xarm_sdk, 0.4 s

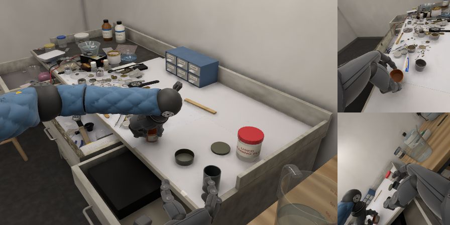R 501 118 116, 54 84 0, 84 -53 -13, 72, tips 17 2 124, 28 91 125, 6 90 124, -17 91 121. L 614 433 31, 37 20 -91, 57 -82 5, 26, tips 17 -16 124, 26 -73 125, 6 -44 75, -13 -40 67. Camera 207 -216 567, 51 68 -52, 80 -60 -1
right.set_servo_cartesian([501.0, 117.6, 115.9, -89.1, -82.3, -33.5])
right.set_gripper_position(637)
right.move_thumb(16.7, 2.2, 123.7)
right.move_index(27.6, 90.8, 124.6)
right.move_middle(5.6, 90.3, 124.0)
right.move_ring(-16.6, 91.3, 121.2)
left.set_servo_cartesian([613.6, 432.6, 31.3, 176.6, -24.5, 36.1])
left.set_gripper_position(228)
left.move_thumb(16.7, -16.2, 123.9)
left.move_index(25.9, -72.8, 125.2)
left.move_middle(5.6, -44.0, 75.0)
left.move_ring(-13.1, -40.1, 67.0)

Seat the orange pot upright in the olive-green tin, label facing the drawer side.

right.set_gripper_position(640)
right.move_thumb(16.9, 1.7, 123.8)
right.move_index(27.9, 91.0, 124.7)
right.move_middle(5.6, 89.9, 124.0)
right.move_ring(-16.3, 91.1, 121.2)
left.set_servo_cartesian([614.3, 425.7, 43.7, 176.7, -24.5, 35.0])
left.set_gripper_position(85)
left.move_thumb(17.9, -27.7, 121.6)
left.move_index(24.7, -60.9, 122.6)
left.move_middle(5.6, -44.0, 69.7)
left.move_ring(-13.1, -40.2, 61.7)
